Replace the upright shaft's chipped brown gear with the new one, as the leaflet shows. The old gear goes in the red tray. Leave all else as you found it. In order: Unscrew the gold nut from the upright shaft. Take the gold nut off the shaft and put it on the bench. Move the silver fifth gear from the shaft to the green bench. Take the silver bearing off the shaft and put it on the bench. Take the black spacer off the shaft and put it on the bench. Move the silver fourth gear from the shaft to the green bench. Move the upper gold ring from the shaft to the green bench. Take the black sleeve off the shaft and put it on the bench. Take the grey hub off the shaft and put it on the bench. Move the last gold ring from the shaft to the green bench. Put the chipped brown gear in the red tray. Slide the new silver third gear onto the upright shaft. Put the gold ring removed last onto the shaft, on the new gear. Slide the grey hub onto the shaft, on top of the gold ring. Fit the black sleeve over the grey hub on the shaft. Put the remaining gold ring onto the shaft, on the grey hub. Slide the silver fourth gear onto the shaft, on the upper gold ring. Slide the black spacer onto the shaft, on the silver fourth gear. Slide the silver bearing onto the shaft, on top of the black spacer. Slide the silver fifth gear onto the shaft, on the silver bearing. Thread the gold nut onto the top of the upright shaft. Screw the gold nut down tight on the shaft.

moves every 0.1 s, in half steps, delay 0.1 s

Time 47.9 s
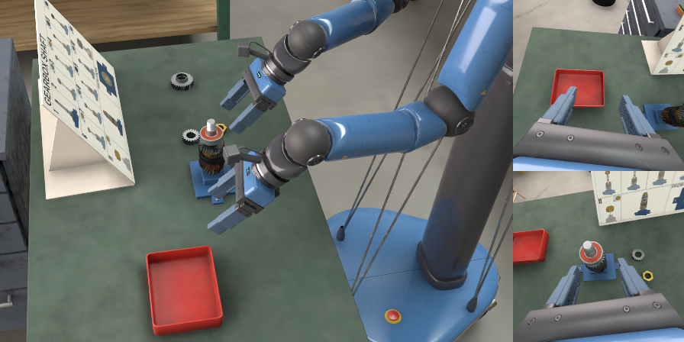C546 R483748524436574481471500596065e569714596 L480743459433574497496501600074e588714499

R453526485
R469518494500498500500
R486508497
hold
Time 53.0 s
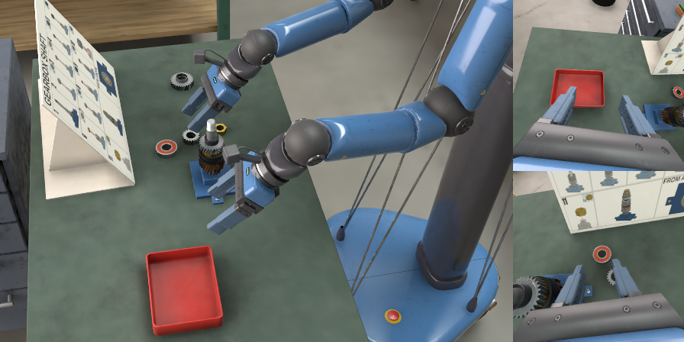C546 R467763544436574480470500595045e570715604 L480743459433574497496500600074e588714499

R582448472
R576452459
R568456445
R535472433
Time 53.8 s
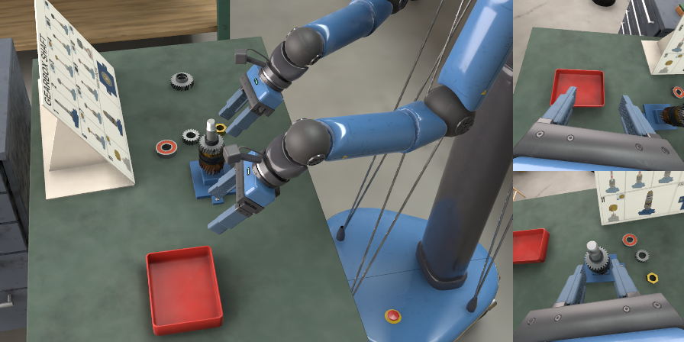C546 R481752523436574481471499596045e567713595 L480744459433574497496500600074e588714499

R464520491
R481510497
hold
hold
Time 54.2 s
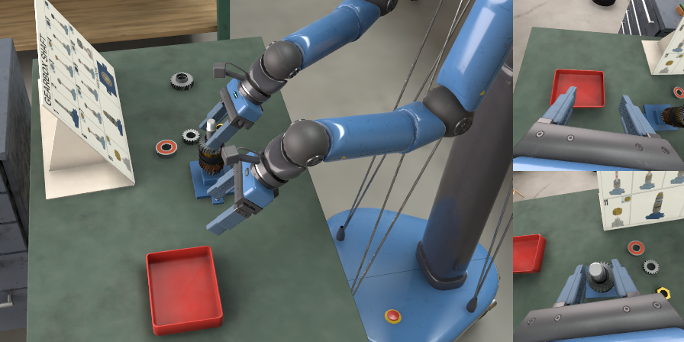C546 R474756521436574481471500596045e564712592 L480744459433574497496501600074e588714499

R502500499500500500473
R499502498
hold
hold
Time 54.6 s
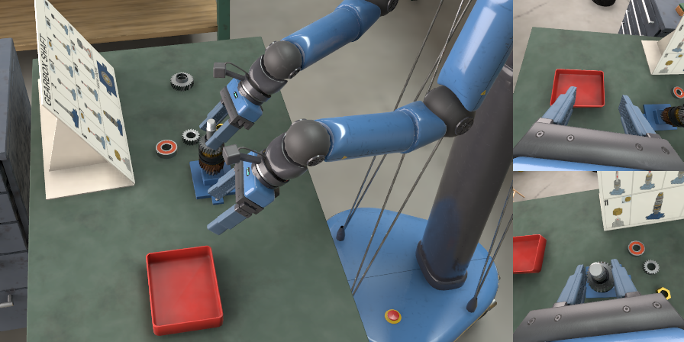C546 R474756521436574481471499596030e564712592 L480744459433574497496500600074e588714499

hold
hold
hold
hold
R500484500
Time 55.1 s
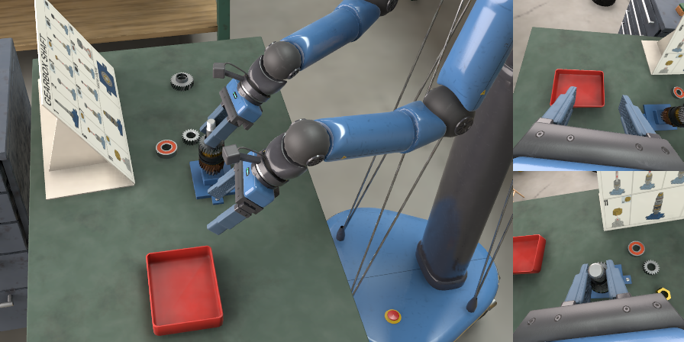C546 R474756521436574481471499596028e564712592 L480744459433574497496500600074e588714499

R500466500
R502446499
R502436499
R500436500
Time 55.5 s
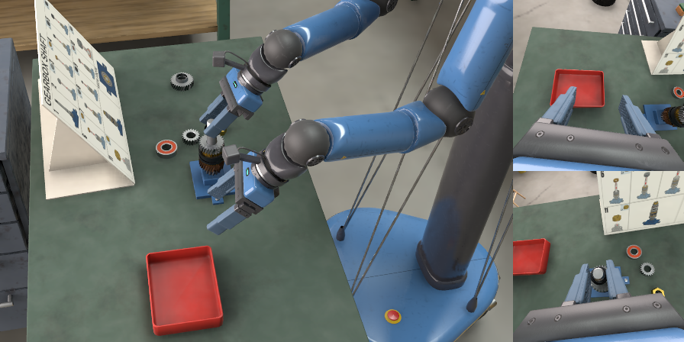C546 R474746521436574480470500596028e564712592 L480744459433574497496500600074e588714499

R499444503
R490458513500504500500
R479476528500506500500
R467506546500506500500
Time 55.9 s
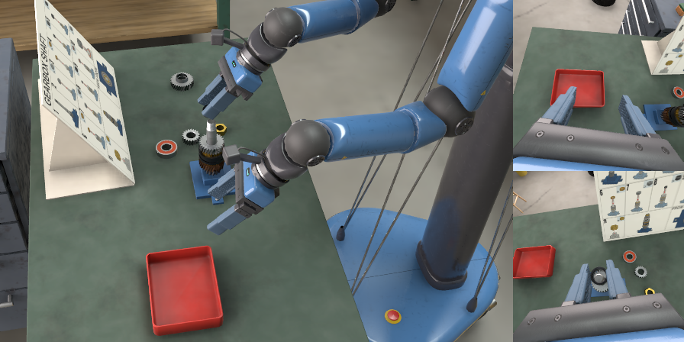C546 R472737524436574482473500596028e562711592 L480744459433574497496500600074e588714499

R459534558500506500500
R457550562500508500500
R460556560500508500500
R463560557500506500500
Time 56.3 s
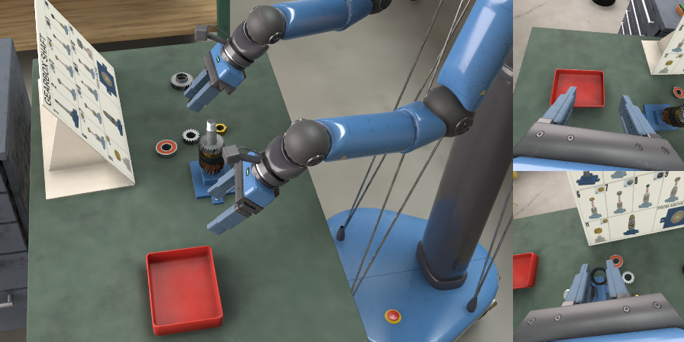C546 R463745535435575485477500597028e562712595 L480744459433574497496500600074e588714499

R463560552499506503500
R463562552499508503500
R463564552500508500500
R465566552500506500500
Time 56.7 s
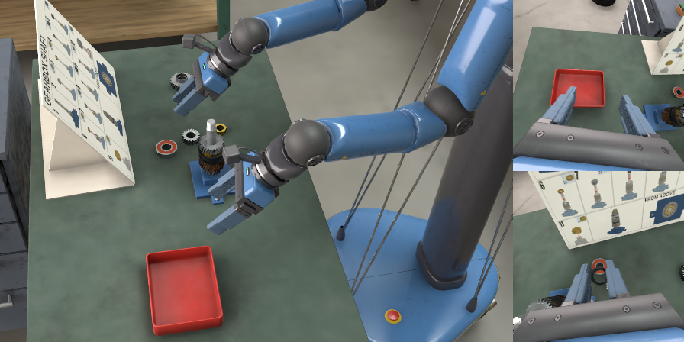C546 R454761549434574488483500599028e560712599 L480744459433574497496500600074e588714499

R468568548500506500500
R469570546500506500500
R471570540500506500500
R482560529500508500500
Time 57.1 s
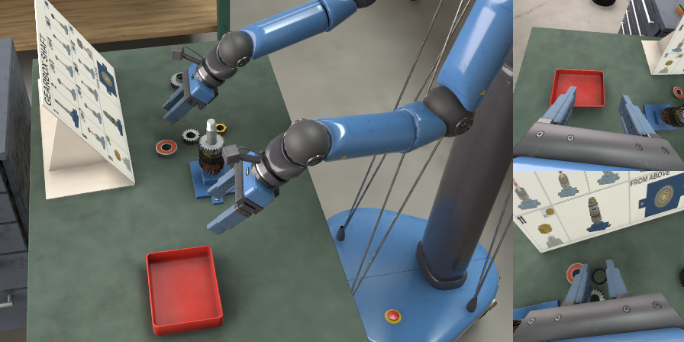C546 R447777559434574491488501599028e554710600 L480744459433574497496500600074e588714499

R490548517500506500500
R495536509501504502500
R501524502500502500515
R502510499
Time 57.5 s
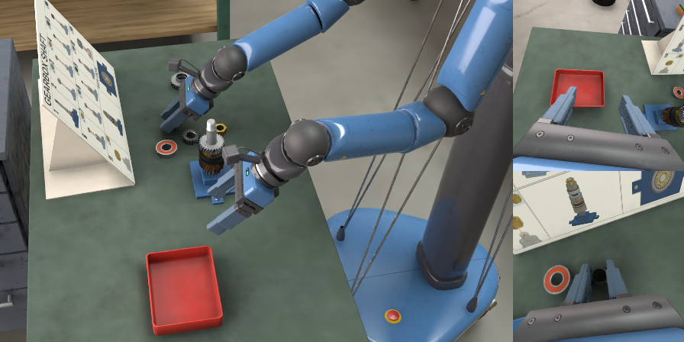C546 R446785561433574494491500600028e550708598 L480744459433574497496500600074e588714499

R502502499
hold
hold
hold
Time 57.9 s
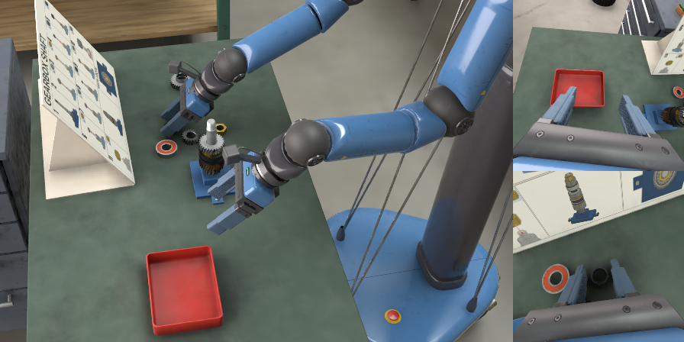C546 R446786561434574494491501600043e550708598 L480744459433574497496500600074e588714499

hold
hold
R498478501
R504454500500500500526
R533444501500496500500
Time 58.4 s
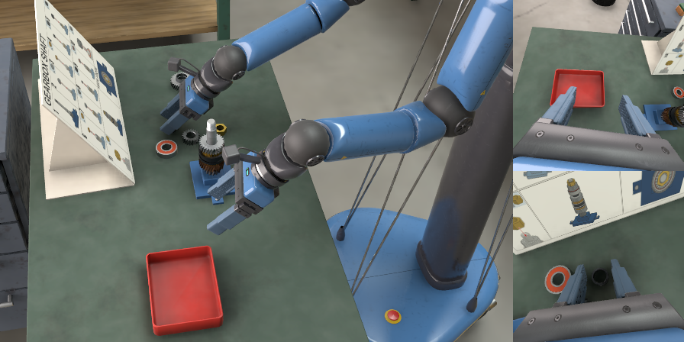C546 R446782561433574494491501600043e550709598 L480744459433574497496500600074e588714499

R563444500500492500500
R578446484501492502500
R580448464501490502500
R578454452500490500500
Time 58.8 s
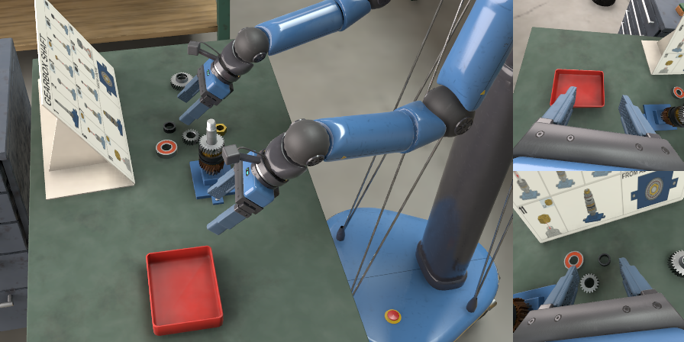C546 R462769558434574489484500599069e568715605 L480743459433574497496500600074e588714499

R576458444500492500500
R573460437500492500500
R567462433500490500500
R562464426499490498500
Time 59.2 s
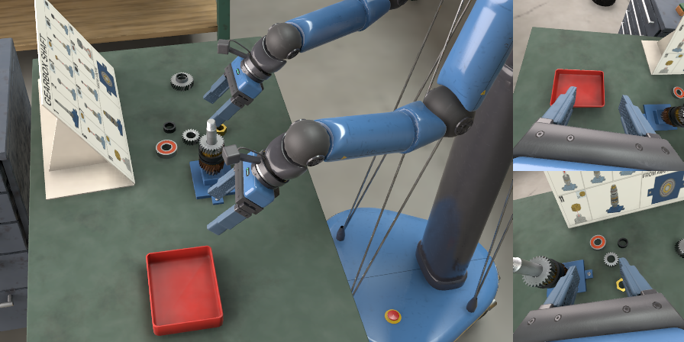C546 R476761546434574486479500598069e574716607 L480744459433574497496500600074e588714499

R553466419500490500500
R528476412500490500500
R498488414500492500500
R468508440
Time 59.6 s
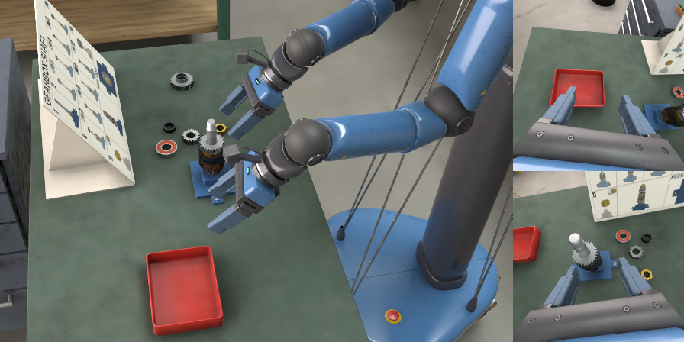C546 R484754526435574481471500596069e571715599 L480743459433574497496501600074e588714499

R449526467499498498500
R453528485
R467518494
R487508499
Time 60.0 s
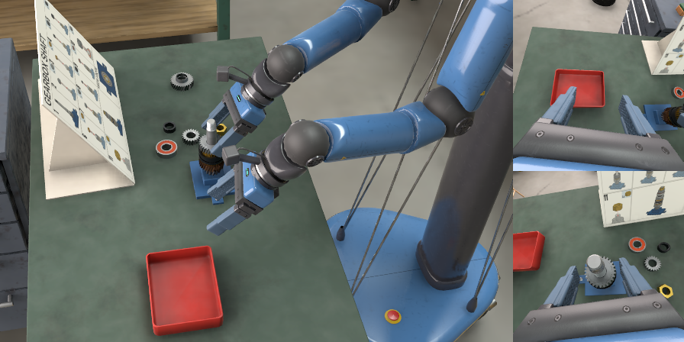C546 R474760521436574480471500596069e564712593 L480744459433574497496500600074e588714499

hold
hold
R500500500500500500474
hold
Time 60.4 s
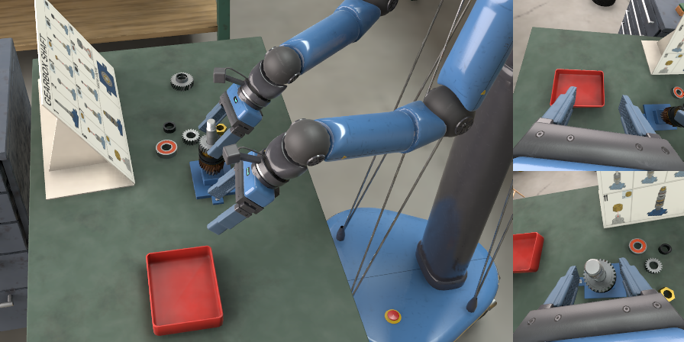C546 R474760521436574480471500596069e564712592 L480743459433574497496500600074e588714499

R497500499
hold
hold
hold
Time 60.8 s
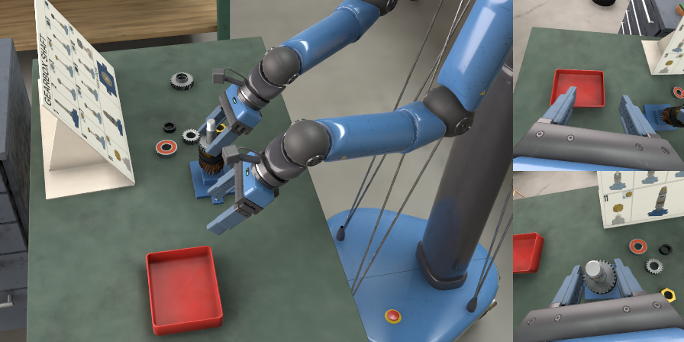C546 R473760521436574480471500596053e564712592 L480744459433574497496500600074e588714499

hold
hold
R500486500
R500470500
R500450500
